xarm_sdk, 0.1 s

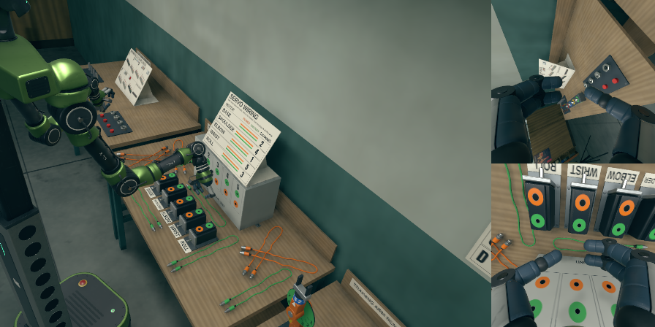R 545 -398 188, 0 0 -100, 15 99 0, 29, tips 0 -24 129, 12 22 131, -12 22 131. L 661 403 335, 83 25 -49, -48 -10 -87, 30, tips 0 24 130, 12 -22 130, -12 -22 130. Base. Camera -472 -1230 1359, 69 42 -59, 59 -80 11
right.set_servo_cartesian([544.8, -398.4, 188.0, 179.9, -0.1, 171.2])
right.set_gripper_position(196)
right.move_thumb(0.0, -23.7, 129.4)
right.move_index(11.5, 22.4, 130.7)
right.move_middle(-11.5, 22.4, 130.7)
left.set_servo_cartesian([660.9, 402.9, 334.6, -119.6, 2.0, -74.2])
left.set_gripper_position(199)
left.move_thumb(0.0, 24.2, 129.7)
left.move_index(11.5, -22.5, 130.5)
left.move_middle(-11.5, -22.5, 130.5)
base.move(0.0, 0.0, 0.0)

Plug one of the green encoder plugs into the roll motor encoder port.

right.set_servo_cartesian([544.1, -396.9, 188.9, 179.9, -0.1, 171.2])
right.set_gripper_position(198)
right.move_thumb(0.0, -24.0, 129.5)
right.move_index(11.5, 22.7, 130.8)
right.move_middle(-11.5, 22.7, 130.8)
left.set_servo_cartesian([660.1, 404.7, 334.4, -119.6, 2.0, -74.2])
left.move_thumb(0.0, 24.2, 128.9)
left.move_index(11.5, -22.6, 130.3)
left.move_middle(-11.5, -22.6, 130.3)
base.move(3.4, -5.2, 0.0)
